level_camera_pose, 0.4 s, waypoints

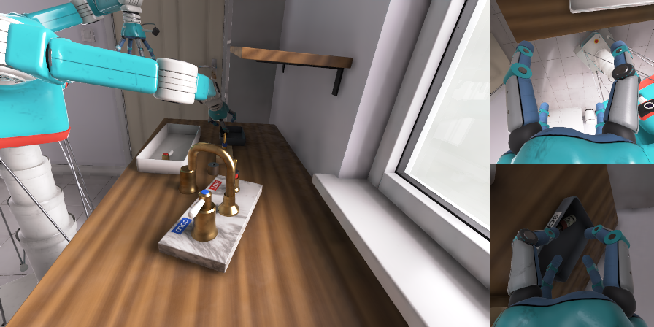R -64 298 1004, 25 71 66, 94 -35 2, 54, tips 0 -34 123, 33 0 123, 0 33 123, -33 0 123. L -425 81 1018, 0 100 0, 67 0 -74, 126, tips 0 73 123, 73 0 123, 0 -73 123, -73 0 123. Base. Camera 379, 4 44 90, 100 -9 0
R484574501525571566594465502054t500500500i500500500m500500500r500500500 L394520504500600500567500426126t500500500i500500500m500500500r500500500 B500500500

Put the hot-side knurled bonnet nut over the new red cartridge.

R477568485521582554591463521056t500499500i502500500m500502500r498500500
